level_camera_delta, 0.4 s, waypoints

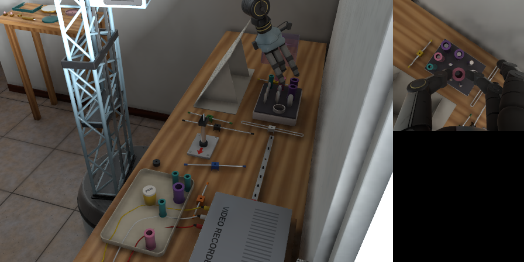R 335 729 1386, 44 90 5, 21 -5 -98, 24, tips 0 -25 175, 30 94 176, 0 23 177, -30 95 176. Camera 937, 0 61 79, 100 0 0

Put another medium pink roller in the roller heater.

R518529527501492500485t500506498i500500500m500489496r500500500
